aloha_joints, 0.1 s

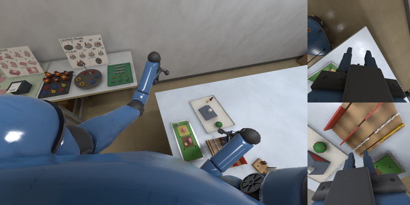R joints 38 -5 122 1 -112 60, 336 -413 126, 7 -4 -100, -99 14 -7, 25. L joints -8 39 81 0 -113 79, 653 130 252, 12 -2 -99, 94 -33 12, 36. Torso joints 689. Base. Camera 97 15 850, 51 12 -85, 23 -97 0
[-0.147, 0.688, 1.407, 0.002, -1.974, 1.384, 0.39, 0.665, -0.089, 2.127, 0.011, -1.958, 1.050, 0.27, 0.689, 0.000, 0.000, 0.000]

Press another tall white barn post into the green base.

[-0.147, 0.688, 1.406, 0.002, -1.974, 1.384, 0.39, 0.828, -0.022, 2.054, 0.002, -1.957, 0.996, 0.27, 0.689, 0.000, 0.000, 0.000]
